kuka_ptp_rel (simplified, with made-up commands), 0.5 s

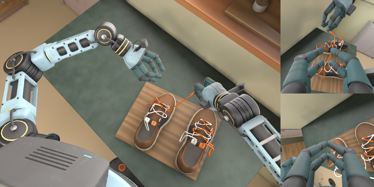R joints 117 63 -115 122 -88 43 1, 499 -130 310, 43 48 -76, -38 -67 -64, 0, tips 19 -5 131, 19 8 131, -19 10 131, -19 -6 132. L joints 66 50 -63 103 -63 59 -126, 477 35 322, 0 -84 -54, -97 -12 20, 16, tips 19 16 131, 19 -16 132, -19 -16 131, -19 16 131. Torso joints 778. Base. Camera 149 -127 1025, 31 23 -92, 48 -88 -6

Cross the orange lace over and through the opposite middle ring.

R: PTP_REL {A1 -9.30, A2 8.13, A3 10.69, A4 -0.58, A5 23.10, A6 -8.55, A7 -45.82}
L: PTP_REL {A1 0.02, A2 2.21, A3 0.40, A4 9.21, A5 -5.05, A6 -11.15, A7 10.97}
L: GRIP(15.7)
